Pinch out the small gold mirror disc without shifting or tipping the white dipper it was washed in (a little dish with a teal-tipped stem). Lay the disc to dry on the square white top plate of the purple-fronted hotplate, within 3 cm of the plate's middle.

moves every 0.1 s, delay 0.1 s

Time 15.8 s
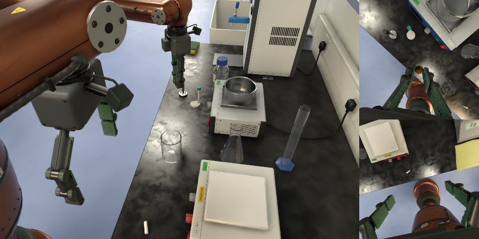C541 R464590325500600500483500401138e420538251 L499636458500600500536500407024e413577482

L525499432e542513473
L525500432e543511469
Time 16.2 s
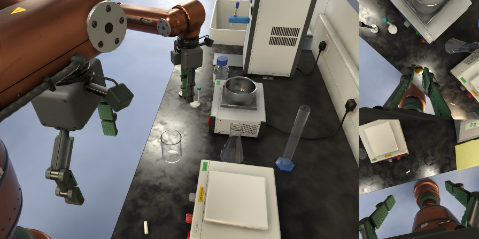C541 R464590325500600500483499401138e420538251 L507636436500600500536500407024e427581473

L524499431
L524500431
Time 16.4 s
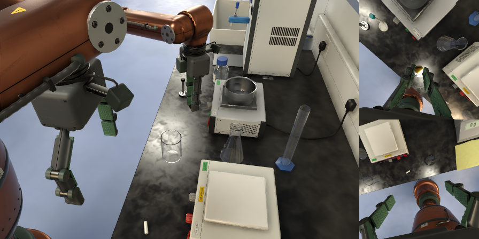C541 R464590325500600500483500401138e420538251 L511636425499600500536500407024e434583467

L525500431
L525500432
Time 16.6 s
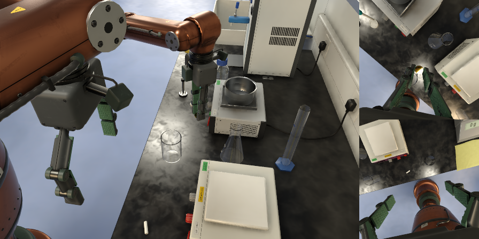C541 R464590325500600500483500401138e420538251 L515636414499600500536500407024e440585460

L525499432
L524499432
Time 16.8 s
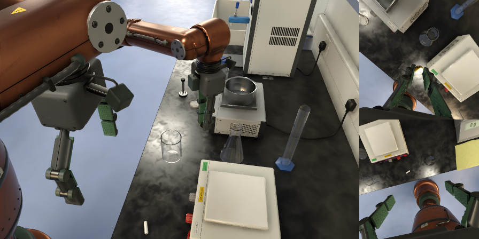C541 R464590325500600500483500401138e420538251 L520636402499600500536500407024e446586451

L524499432e528498441
L524500432
